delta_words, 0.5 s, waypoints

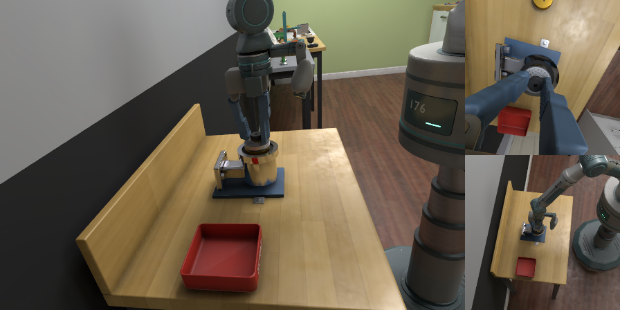R 30 258 596, 0 100 -1, 98 0 -20, 25. Base. Camera 389, -6 45 89, 99 14 0

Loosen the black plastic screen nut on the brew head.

R left 5 away 13 tipaway 1 ccw 64 tipleft 1 close 24
